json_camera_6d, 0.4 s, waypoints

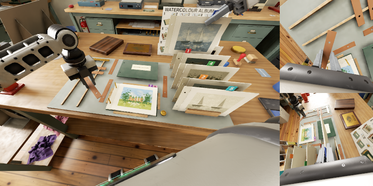R 277 -292 404, -70 36 62, 13 -78 61, 3. L -235 -42 471, 0 62 79, 77 -50 40, 23. Base. Head -20 52. Camera 433, 0 -62 -79
{"right": {"position": [0.277, -0.292, 0.404], "rotation": [-0.702, -0.511, -0.496, 0.134, -0.779, 0.612], "gripper": 0.003}, "left": {"position": [-0.235, -0.042, 0.471], "rotation": [-0.643, -0.603, 0.471, 0.766, -0.505, 0.398], "gripper": 0.023}, "base": [0.000, 0.000, 0.000], "head": [-0.350, 0.907]}

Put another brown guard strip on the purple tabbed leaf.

{"right": {"position": [0.229, -0.336, 0.360], "rotation": [-0.701, -0.511, -0.498, 0.134, -0.780, 0.612], "gripper": 0.000}, "left": {"position": [-0.188, -0.049, 0.465], "rotation": [-0.208, -0.768, 0.606, 0.978, -0.164, 0.127], "gripper": 0.000}, "base": [0.000, 0.000, 0.000], "head": [-0.349, 0.906]}
